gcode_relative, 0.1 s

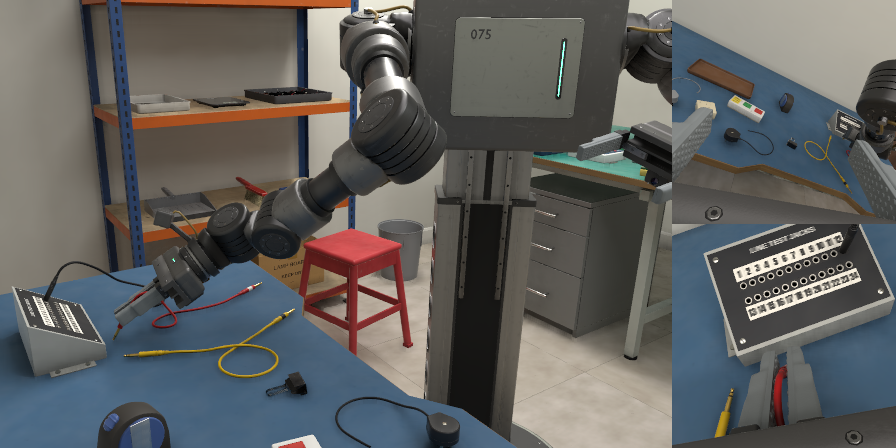R 447 -603 844, 41 -75 -51, -88 -48 0, 7. L 462 86 1087, 55 -83 -14, -78 -56 26, 110. Camera 1269 -204 1265, -95 -9 -31, -10 100 1

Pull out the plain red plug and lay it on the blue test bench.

T1 G91 G1 X-1.2 Y2.6 Z-3.4 A0.0 B0.0 C0.0 S7.7
